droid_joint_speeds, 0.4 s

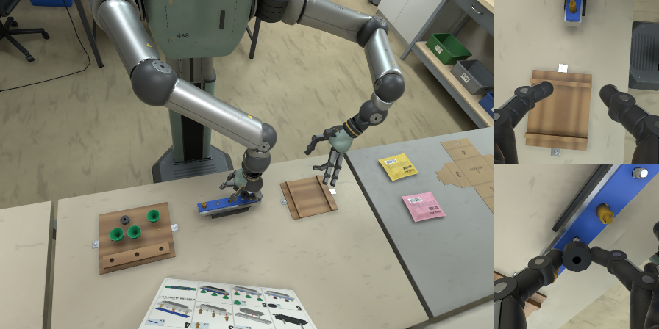R joints 92 -9 -115 65 -68 12 -57, 540 82 111, -2 0 -100, -73 -69 1, 23, tips 0 -21 144, 23 78 145, 0 19 146, -23 78 145. L joints 74 70 -73 99 -75 22 121, 513 313 233, 6 -53 -85, -100 -2 -5, 46, tips 0 32 145, 23 -103 129, 0 -31 147, -23 -102 129. Torso joints 858. Base. Camera 910 -149 972, -47 27 -84, 27 95 15

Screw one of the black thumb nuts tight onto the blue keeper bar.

[-0.02, -0.01, -0.01, -0.02, 0.02, -0.01, -0.01, 0.93, 0.000, 0.000, 0.000, 0.000, 0.000, 0.000, 0.000, 0.000, 0.000, 0.000, 0.000, 0.000, 0.00, 0.00, 0.00, 0.00, 0.00, 0.00, 0.00, 0.64, 0.000, 0.000, 0.000, 0.000, 0.000, 0.000, 0.000, 0.000, 0.000, 0.000, 0.000, 0.000, 0.000, 0.000, 0.000, 0.000]
